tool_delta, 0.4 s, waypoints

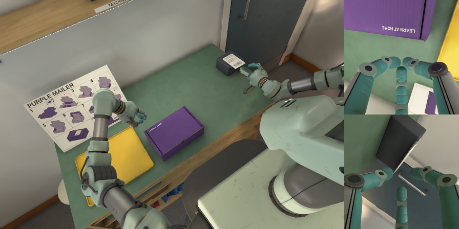R 317 755 786, -27 27 92, -14 -96 23, 32, tips 0 -24 146, 21 12 146, -21 12 147. L -239 715 483, 33 92 22, -36 34 -87, 5, tips 0 11 146, 9 -5 147, -9 -5 146. Base. Camera 1670, -11 82 57, 99 13 0

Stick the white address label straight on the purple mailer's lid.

R496490525489500503501t500500500i501500500m500500500 L504497498500500502501t500500500i501500500m499500500 B500500500
